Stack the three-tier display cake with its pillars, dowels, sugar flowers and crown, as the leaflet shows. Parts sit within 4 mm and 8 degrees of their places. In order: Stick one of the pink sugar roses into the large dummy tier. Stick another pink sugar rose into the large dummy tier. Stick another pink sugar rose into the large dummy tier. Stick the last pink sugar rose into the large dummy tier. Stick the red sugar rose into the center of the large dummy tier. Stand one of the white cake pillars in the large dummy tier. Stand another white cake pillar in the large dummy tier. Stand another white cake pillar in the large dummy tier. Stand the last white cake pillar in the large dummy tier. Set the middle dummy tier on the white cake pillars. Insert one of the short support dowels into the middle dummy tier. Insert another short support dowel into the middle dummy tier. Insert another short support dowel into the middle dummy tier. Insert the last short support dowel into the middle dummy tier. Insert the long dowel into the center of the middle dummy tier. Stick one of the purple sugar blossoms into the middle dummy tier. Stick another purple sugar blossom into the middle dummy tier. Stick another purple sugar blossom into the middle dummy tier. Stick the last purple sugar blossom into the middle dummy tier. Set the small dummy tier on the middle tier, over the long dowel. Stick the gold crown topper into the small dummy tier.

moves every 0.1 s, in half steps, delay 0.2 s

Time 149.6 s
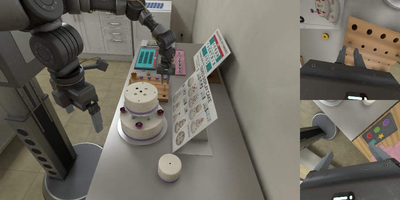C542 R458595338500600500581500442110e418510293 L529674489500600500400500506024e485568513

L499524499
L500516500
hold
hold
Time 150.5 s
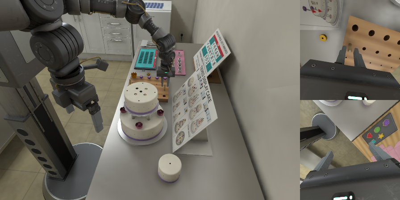C542 R458595338500600500581500442110e418510294 L529679489500600500400500506022e484572512

hold
L500500500500500500497
L500500500
L500500500500500500497
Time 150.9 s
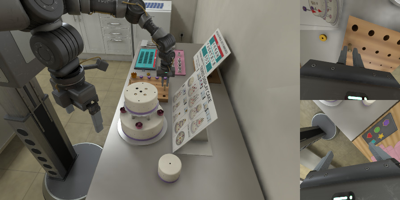C542 R458595338500600500581500442110e418510293 L529679489500600500400500506015e484572512

hold
L500500500500500500497
hold
hold
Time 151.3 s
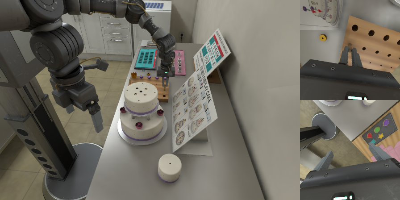C542 R458595338500600500581500442110e418510293 L529679489500600500400500506011e484572512

L500496500
L500480500
L500456500
L499428499
L496406496
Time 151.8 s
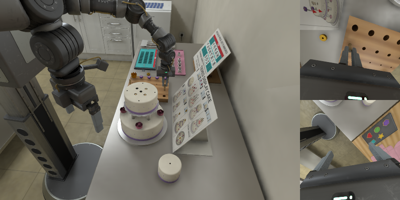C542 R458595338500600500581500442110e418510293 L529677489500600500400500506011e485569513

L489388486e501418527
L482382476e497416523
L472384457e497418511
L465392447e496426504
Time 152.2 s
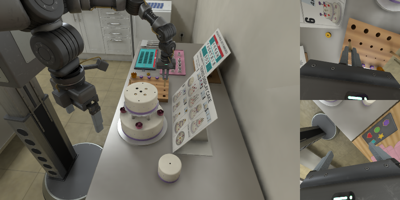C542 R458595338500600500581500442110e418510294 L528659487501600500400501506011e484555518

L457398433
L452406426
L448414419
L444422415
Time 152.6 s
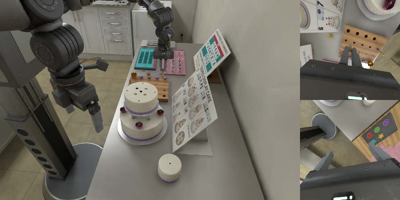C542 R458595338500600500581500442110e418510294 L521639477501600500400501506011e484543518

L440428408e502440448
L438436406e500436441
L435442403e499442436
L434448402e499458431
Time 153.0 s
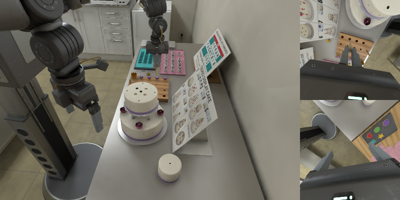C542 R458595338500600500581500442110e418510294 L511625461501600500400501506011e484532510

L434456399e495452421
L434462399e492456415
L435476401e493470414
L438488406e496490419
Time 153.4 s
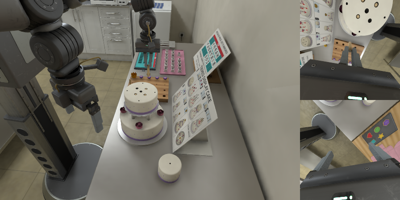C542 R458595338500600500581500442110e418510294 L499616443500600500400500506011e483523496

L452508429e500506435
L471522456
L487522482
hold
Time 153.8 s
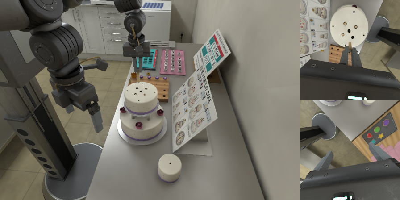C542 R457595338500600500581500442110e418510293 L489614427500600500400500506011e483523483

hold
hold
hold
L500510500
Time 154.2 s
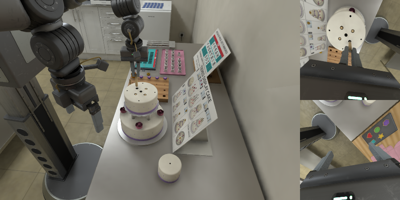C542 R458595338500600500581500442110e418510293 L488616425500600500400500506011e483524482

L501520499
L503528500
L500532500
L500546500
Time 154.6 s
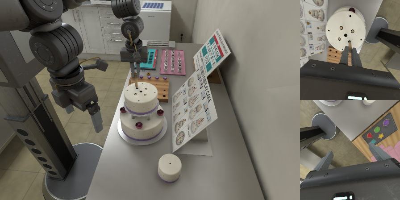C542 R458595338500600500581500442110e418510293 L488619425500600500400500506011e484526482

L499562501
L500566500
L500560500
L500536500
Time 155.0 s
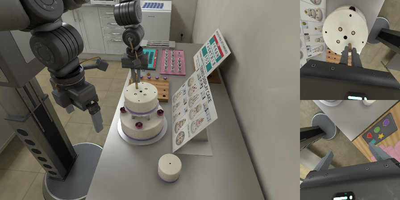C542 R457595338500600500581500442110e418510293 L488630425500600500400500506011e486534480

hold
hold
hold
hold
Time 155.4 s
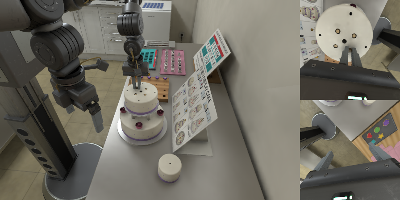C542 R458595338500600500581500442110e418510293 L488634425500600500400500506011e487537480

hold
L500500500500500500513
hold
hold
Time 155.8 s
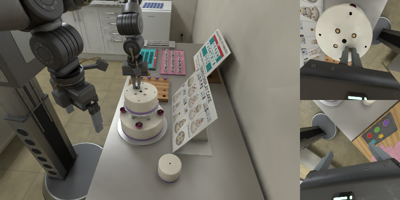C542 R458595338500600500581500442110e418510293 L488634425500600500400500506011e487537480

hold
L500496500
L500482500e496478501
L500464503
